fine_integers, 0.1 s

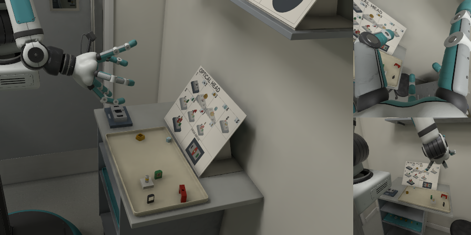R 399 -317 1290, 95 -9 -30, -18 -94 -28, 115, tips 0 -70 147, 108 -35 133, 37 51 147, -37 51 147, -108 -35 133. Base. Camera 163 -1301 1808, 33 78 -53, 94 -33 10
39863,-31711,129038,-23920,4742,-17858,11474,0,-6952,14697,10834,-3510,13328,3724,5118,14695,-3724,5117,14695,-10834,-3511,13328,0,0,0

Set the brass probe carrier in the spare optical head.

41664,-27317,127268,-24243,3567,-15695,9714,0,-6152,14697,11330,-3700,12901,3025,4218,14695,-3024,4217,14695,-11330,-3700,12901,-2,19,0
